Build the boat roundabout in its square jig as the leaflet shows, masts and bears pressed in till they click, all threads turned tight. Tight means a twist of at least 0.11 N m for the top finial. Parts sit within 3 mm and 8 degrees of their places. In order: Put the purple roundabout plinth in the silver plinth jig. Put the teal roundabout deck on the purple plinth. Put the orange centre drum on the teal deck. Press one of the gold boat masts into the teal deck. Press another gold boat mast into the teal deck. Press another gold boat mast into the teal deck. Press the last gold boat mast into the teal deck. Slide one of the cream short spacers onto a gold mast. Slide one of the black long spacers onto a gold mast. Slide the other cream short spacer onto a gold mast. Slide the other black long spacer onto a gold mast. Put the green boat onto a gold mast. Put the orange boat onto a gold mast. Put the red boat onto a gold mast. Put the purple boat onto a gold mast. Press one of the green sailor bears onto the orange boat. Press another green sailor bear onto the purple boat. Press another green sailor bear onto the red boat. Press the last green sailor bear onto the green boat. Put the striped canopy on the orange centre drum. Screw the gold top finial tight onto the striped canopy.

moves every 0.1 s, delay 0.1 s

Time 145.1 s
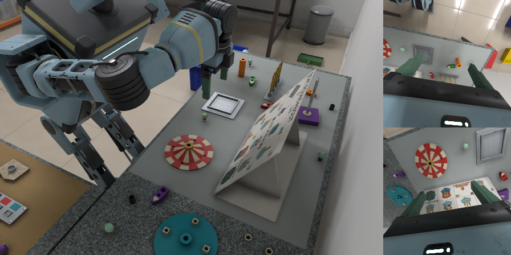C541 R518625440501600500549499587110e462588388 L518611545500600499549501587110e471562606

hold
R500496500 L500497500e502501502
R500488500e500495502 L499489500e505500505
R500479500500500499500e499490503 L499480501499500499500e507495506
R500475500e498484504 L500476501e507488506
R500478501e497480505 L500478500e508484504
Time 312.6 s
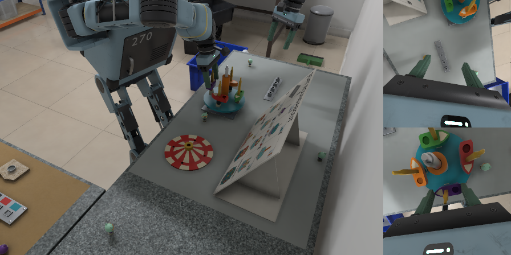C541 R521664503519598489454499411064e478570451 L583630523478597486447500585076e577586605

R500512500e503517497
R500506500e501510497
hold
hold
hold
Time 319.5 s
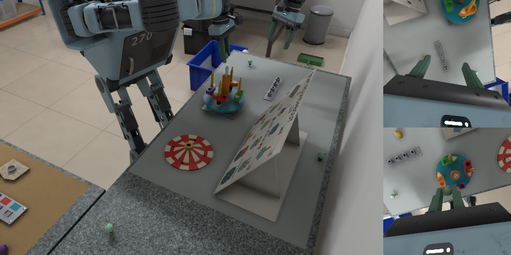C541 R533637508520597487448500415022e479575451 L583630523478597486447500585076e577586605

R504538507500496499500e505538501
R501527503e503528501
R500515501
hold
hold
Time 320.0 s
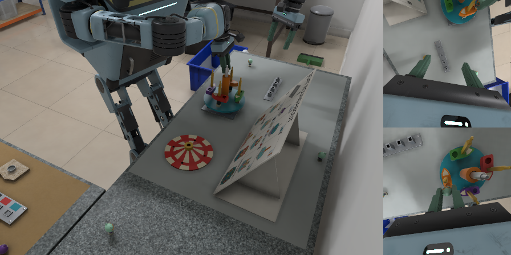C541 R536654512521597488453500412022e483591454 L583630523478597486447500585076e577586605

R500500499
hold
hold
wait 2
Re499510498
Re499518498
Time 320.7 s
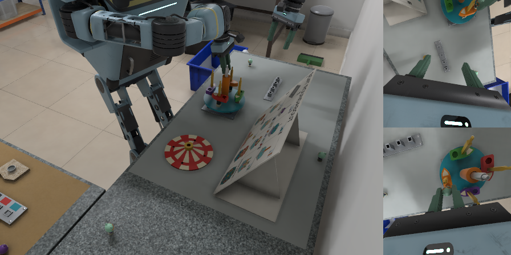C541 R536654512521597488453500412022e483591454 L583630523478597486447500585076e577586605

Re499520499
R501503499e499517500
R503506498e498516499
R503508498
R501508498
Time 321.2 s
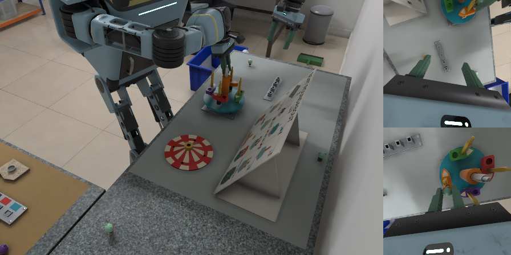C541 R536655512521597489453500412022e483601453 L583630523478597486447500585076e577586605

R500507499
R500507500
R500508501497500498500
R499512501493500495500
R498516501493500495500
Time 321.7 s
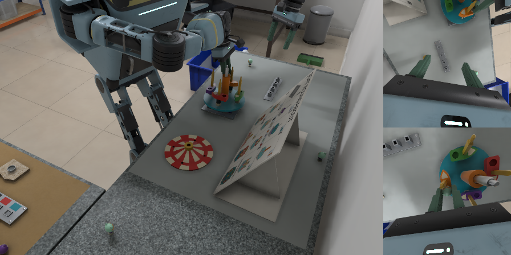C541 R537659512523597487453499412022e483603454 L583630523478597486447500585076e577586605

R499520499495500497500
R500519497497500499500
hold
hold
hold
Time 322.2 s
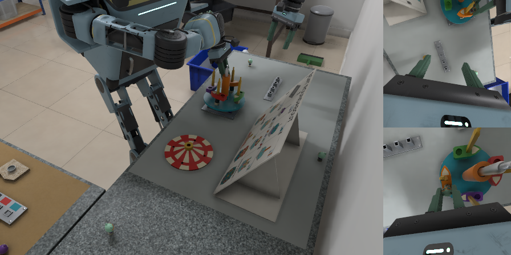C541 R536662513530593480453496412022e484603456 L583630523478597486447500585076e577586605

R501506495501500503500
R501498495504500505500
R501493495506500506500
R501490496506499506500
R500491497505497504500
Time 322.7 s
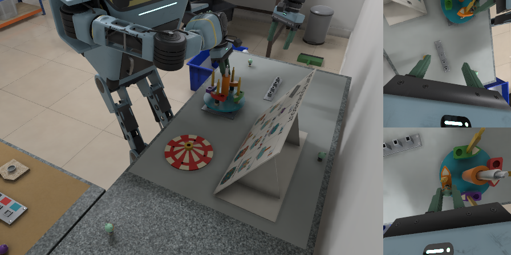C541 R536660512525596485454498411022e483603454 L583630523478597486447500585076e577586605

R499494500502497502500
R498498501500498500500
hold
hold
hold
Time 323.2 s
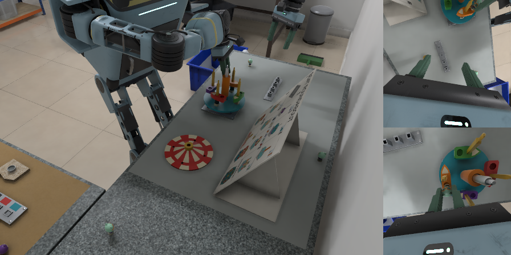C541 R536658512522597490457500410022e482602452 L583630523478597486447500585076e577586605

hold
R502501499502503505500
R503501499504507509500
R504501500504508510500
R503501500503507508500
R502502500502504505500
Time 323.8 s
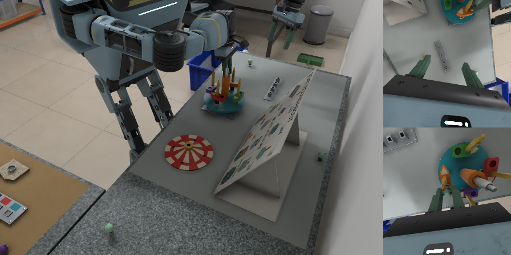C541 R537658511511599492450499413022e483603455 L583630523478597486447500585076e577586605

R501503500
R500504500
R500504500
R500503500
R500501500500500500510
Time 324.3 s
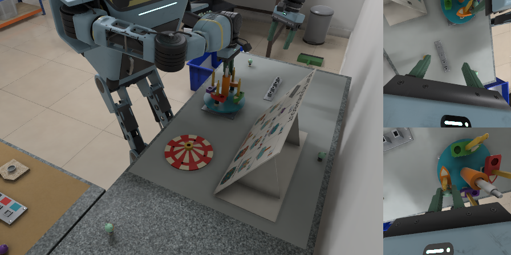C541 R538659511507600494448498415022e483604456 L583630523478597486447500585076e577586605

R500500500500500500508
hold
hold
R500500500500500499500
R501501499499500496500
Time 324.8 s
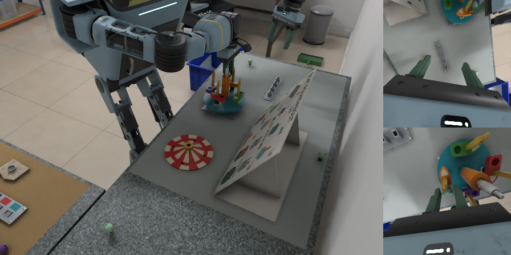C541 R538660511507600494447498415030e483605456 L583630523478597486447500585076e577586605

R502502498497500492500
R502502499495500491500
R502501499495500492500
R501500500498500495500
hold
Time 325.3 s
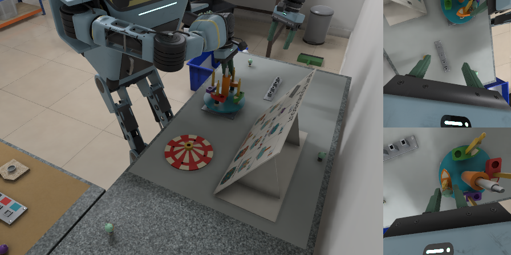C541 R539660511520597488447500415030e483604455 L583630523478597486447500585076e577586605

hold
hold
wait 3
R500500500500500500469
hold
hold
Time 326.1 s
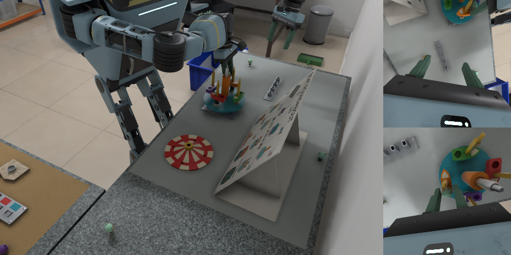C541 R538660511520597488447500415024e483604454 L583630523478597486447500585076e577586605

hold
R500502500499500500500
R500505500497500499500
R500507500496500499500
R500508500496500499500
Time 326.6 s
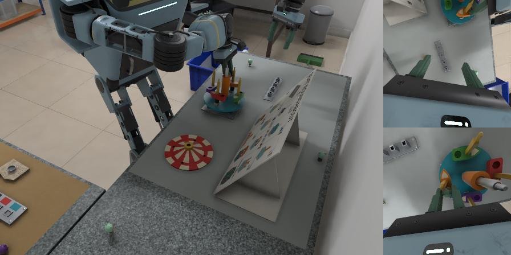C541 R539661511521597486447499415022e483604455 L583630523478597486447500585076e577586605

R500508499
hold
R500507498
hold
hold
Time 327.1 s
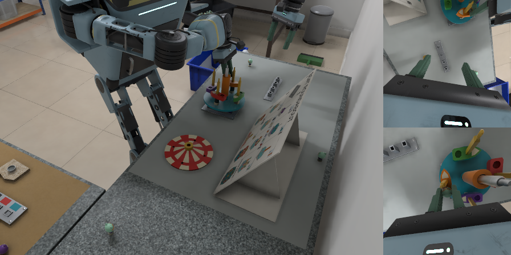C541 R539662511522596483447497415022e484603456 L583630523478597486447500585076e577586605

hold
R500509498498500500500
R500512498497500500500e500510503
R500513498497500500500e499515503
R500514497e498516502
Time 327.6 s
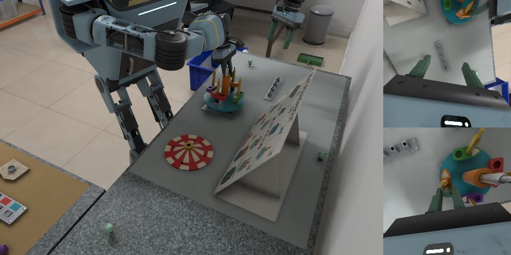C541 R538662512524595481448496415023e484604457 L583630523478597486447500585076e577586605

R500514496
hold
hold
hold
R501506495502501502500
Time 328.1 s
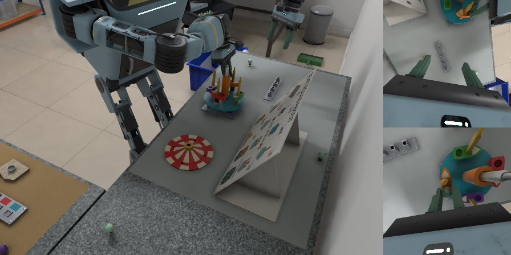C541 R538662512524595480448496415022e484607458 L583630523478597486447500585076e576586605

R501499495504500503500
R500495495505498503500
R498493497505495502500
R497494499503494501500
R497496500501493500500
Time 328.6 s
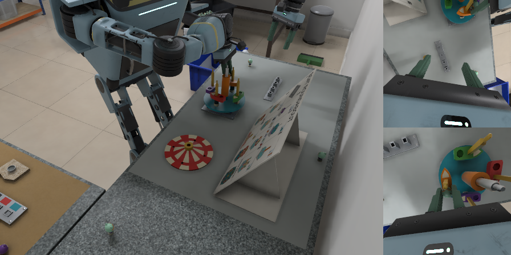C541 R538660511521597489452500412022e482607454 L583630523478597486447500585076e577586605

R497498501500493500500
R497498501499494500500
R498499500499496499500
R500499500
hold
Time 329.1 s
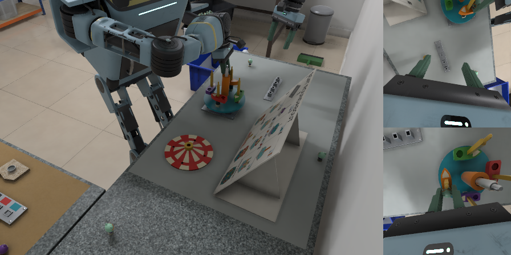C541 R536659511522597491460500408022e481606452 L583630523478597486447500585076e576585605

R500500500500500500500
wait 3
R499502500
R497504500
hold
R499502500500500500513
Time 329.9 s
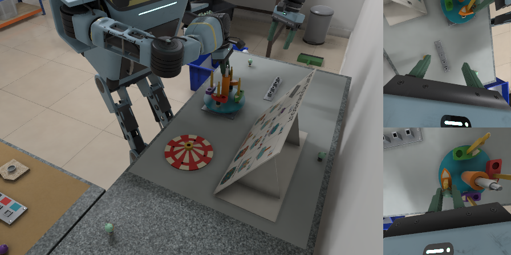C541 R536660511522597491461500408022e481607452 L583630523478597486447500585076e576585605

R500501499
hold
hold
R500499501
R500492501
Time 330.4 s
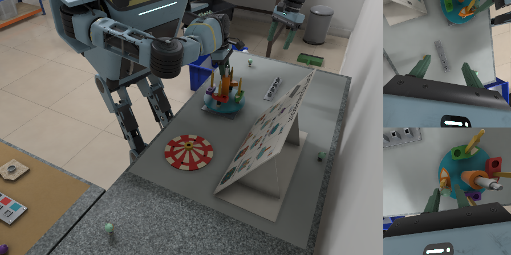C541 R536661511522597491461500408035e481607452 L583630523478597486447500585076e577585605

R500483500
R500470500
R500460500
R498452496
R494451489500499500508
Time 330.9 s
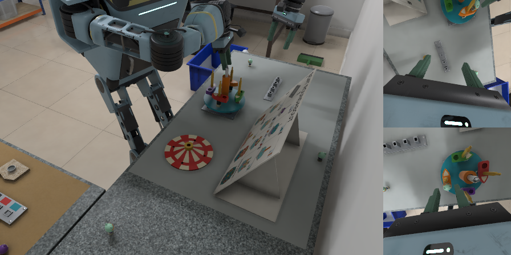C541 R536646511522597491461500408035e482601451 L583630523478597486447500585076e577585605

R486465475500496500500
R478484461500493501500
R474500454500490501500
R473509453500488500500
R473513453500487500500
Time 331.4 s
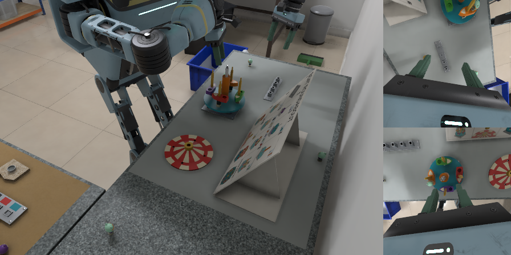C541 R526634494523597494472500404043e472595437 L583630523478597486447500585076e576586605

R473513453500486501500
R473513454500486501500
R473513453500487500500
R473513453500487500500
R473512454500487500500
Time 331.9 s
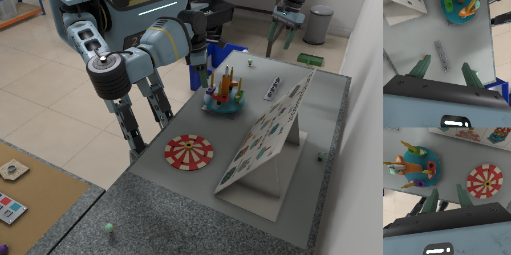C541 R511641468524597499497500400043e447601416 L583630523478597486447500585076e576586605

R473513454500487500500
R474513453500487500500
R473512453500486501500
R473512453500486501500
R473513453500487500500e453499498
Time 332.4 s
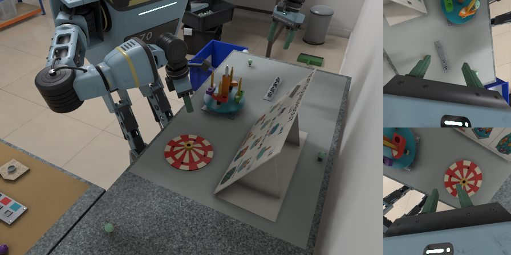C541 R497648443523597505522500402043e417605408 L583630523478597486447500585076e576586605

R473513454500487500500e457497500
R473512454500486500500
R473512453500486500500
R473512453500487500500
R473513454500487500500
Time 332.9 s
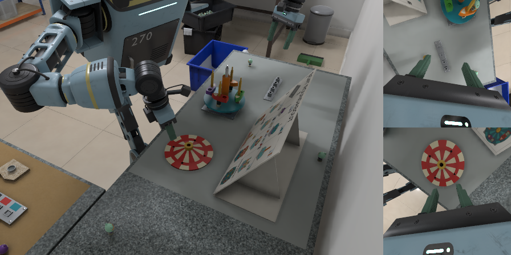C541 R482655417521597511545500411043e395605408 L583630523478597486447500585076e577586605

R473512453500486500500
R473512453500486500500
R473512453500486499500
R473512453500486499500
R473513453499487500500e500499500
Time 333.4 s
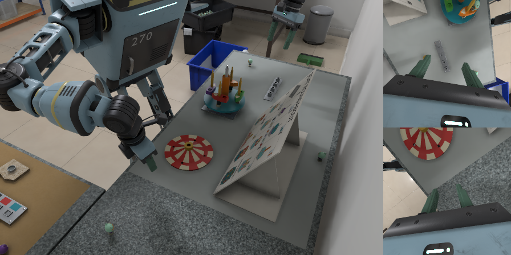C541 R468661392519597516566500425043e386605410 L583630523478597486447500585076e577586605

R473513453499487500500
R474512453500486500500
R473513454500486500500
R475511456499488500500
R477510460499491500500
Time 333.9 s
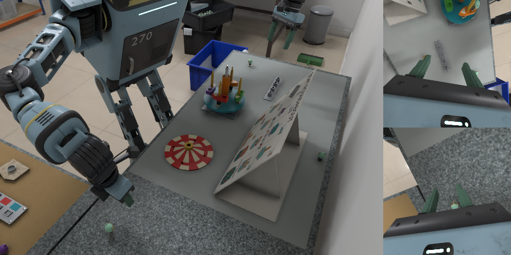C541 R453668366514597520582500443043e389607409 L583630523478597486447500585076e576586605

R483508469499494500500
R489505479499497500500
R495502490
hold
hold
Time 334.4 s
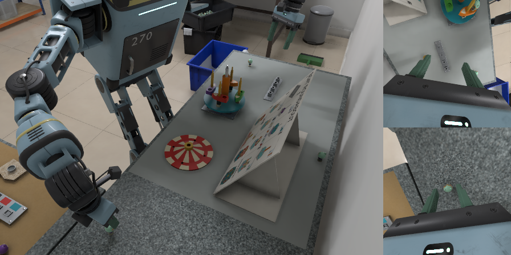C541 R446671355513597521586500449043e398608408 L583630523478597486447500585076e577586605

hold
hold
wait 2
R501500499
hold
hold
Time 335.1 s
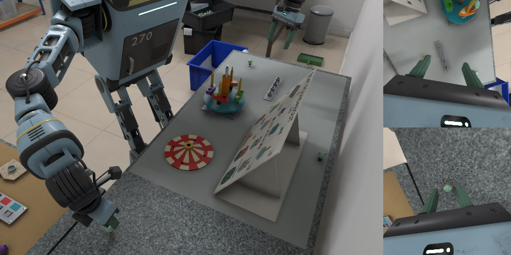C541 R446671354513597520586500449043e398608408 L583630523478597486447500585076e577586605

hold
R500506499
R499513499500499500500
R499520500
R500522500501500500500
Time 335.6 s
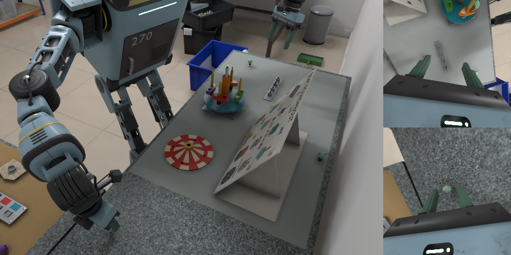C541 R446675354512597521586500450043e400609408 L583630523478597486447500585076e577586605

R500518500
R500513500
hold
hold
R500500500
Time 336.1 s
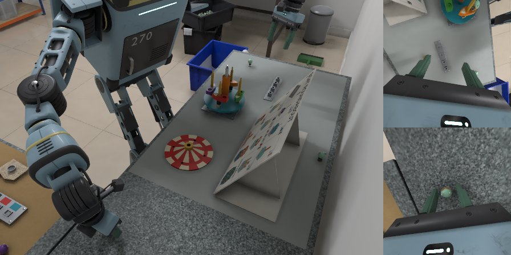C541 R446682354512597521586500450043e403613409 L583630523478597486447500585076e577586605

R500500500500500500460
R500500500500500500460
R500500500500500500460
hold
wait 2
R501497501
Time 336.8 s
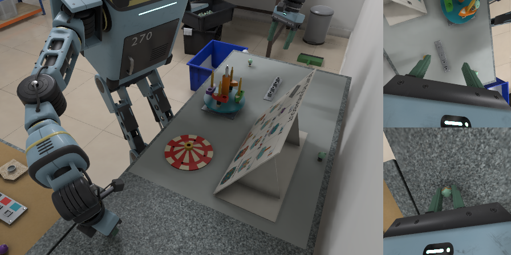C541 R446682354512597521586500450022e403613409 L583630523478597486447500585076e577586605

R502492504
R506490512
R512491525
R518492537
R522492544500499500500
